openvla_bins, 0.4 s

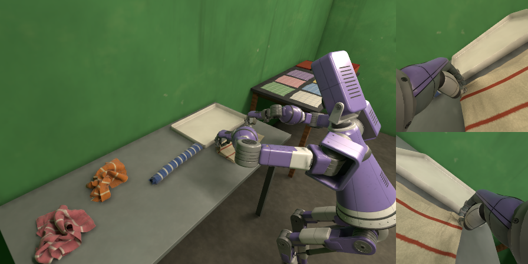R 330 -44 1549, -25 69 68, -71 -61 35, 0, tips 15 44 122, 21 57 124, 5 55 124, -13 53 122. L 136 72 1359, -25 69 68, 71 60 -36, 0, tips 16 -42 123, 21 -57 125, 4 -56 125, -12 -51 122. Base. Camera 1702, 5 -83 -56

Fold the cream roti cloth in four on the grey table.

126 118 125 148 116 147 0 128 128 128 128 128 128 128 128 128 128 128 128 125 119 125 147 116 147 0 128 128 128 128 128 128 128 128 128 128 128 128 128 128 128
